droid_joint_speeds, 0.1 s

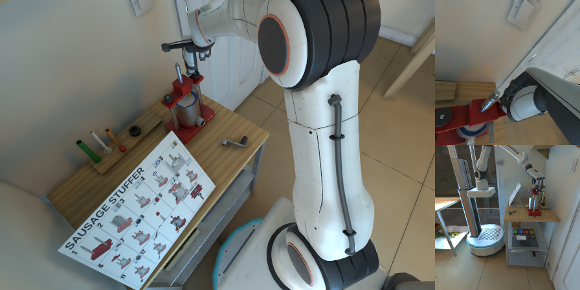R joints 28 27 96 -8 23 4, 694 -304 1007, 4 6 -100, 83 -56 0, 0, tips 37 68 168, 32 81 176, 8 87 177, -14 61 79, -31 60 72. Torso joints 571. Base. Camera 162 152 1614, 36 -37 -86, -77 -63 -5

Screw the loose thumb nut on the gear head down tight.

[-0.03, 0.01, -0.02, 0.04, -0.08, 0.02, 1.00, -0.004, 0.036, -0.015, 0.001, -0.010, -0.003, -0.002, 0.017, 0.026, 0.000, 0.000, 0.000, 0.000, 0.000, 0.000, 0.000, 0.000, 0.000, 0.00]
